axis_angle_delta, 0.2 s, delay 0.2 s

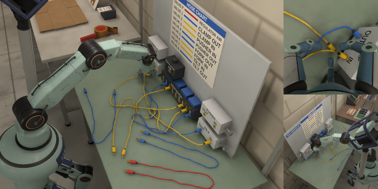R 493 485 40, -1 45 -89, 86 46 22, 48, tips 0 -32 133, 28 16 133, -28 16 133. Base. Camera 447 -811 1105, 1 72 -70, 100 -2 0

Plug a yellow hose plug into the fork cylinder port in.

position: -0.5 -0.2 2.4; gripper: 4.8; thumb: 0.0 0.0 0.0; index: 0.0 0.1 0.0; middle: 0.0 0.0 0.0
base: 0.0 0.0 0.0
